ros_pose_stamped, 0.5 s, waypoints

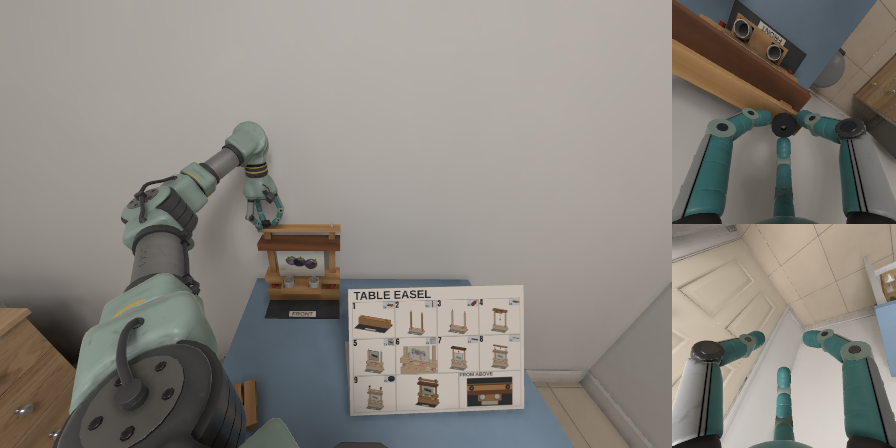R 474 -407 397, 43 -23 -87, 31 95 -10, 51, tips 0 -33 146, 29 16 147, -29 17 146. L 359 691 318, 1 1 -100, -94 -35 -1, 33, tips 0 25 147, 22 -12 147, -21 -13 147. Base. Head 48 31. Camera 85 68 696, 57 64 -51, 74 -67 0
right_pose: {position: {x: 0.4744, y: -0.4075, z: 0.3973}, orientation: {x: 0.139, y: 0.958, z: -0.088, w: 0.235}}
right_gripper: {position: 0.0506}
right_thumb: {thumb_x: 0.0000, thumb_y: -0.0330, thumb_z: 0.1464}
right_index: {index_x: 0.0287, index_y: 0.0164, index_z: 0.1466}
right_middle: {middle_x: -0.0293, middle_y: 0.0168, middle_z: 0.1461}
left_pose: {position: {x: 0.3591, y: 0.6909, z: 0.3180}, orientation: {x: -0.822, y: 0.569, z: 0.000, w: 0.008}}
left_gripper: {position: 0.0334}
left_thumb: {thumb_x: 0.0000, thumb_y: 0.0246, thumb_z: 0.1466}
left_index: {index_x: 0.0216, index_y: -0.0124, index_z: 0.1470}
left_middle: {middle_x: -0.0211, middle_y: -0.0127, middle_z: 0.1467}
base: {forward: 0.0000, left: 0.0000, turn_left: 0.000}
head: {pan: 0.837, tilt: 0.537}

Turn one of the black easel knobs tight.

right_pose: {position: {x: 0.4744, y: -0.4075, z: 0.3974}, orientation: {x: 0.139, y: 0.958, z: -0.087, w: 0.235}}
right_gripper: {position: 0.0504}
right_thumb: {thumb_x: 0.0000, thumb_y: -0.0331, thumb_z: 0.1463}
right_index: {index_x: 0.0287, index_y: 0.0163, index_z: 0.1460}
right_middle: {middle_x: -0.0294, middle_y: 0.0174, middle_z: 0.1464}
left_pose: {position: {x: 0.3586, y: 0.6916, z: 0.3182}, orientation: {x: -0.995, y: 0.100, z: -0.005, w: 0.007}}
left_thumb: {thumb_x: 0.0000, thumb_y: 0.0243, thumb_z: 0.1462}
left_index: {index_x: 0.0214, index_y: -0.0128, index_z: 0.1469}
left_middle: {middle_x: -0.0218, middle_y: -0.0125, middle_z: 0.1463}
head: {pan: 0.834, tilt: 0.537}
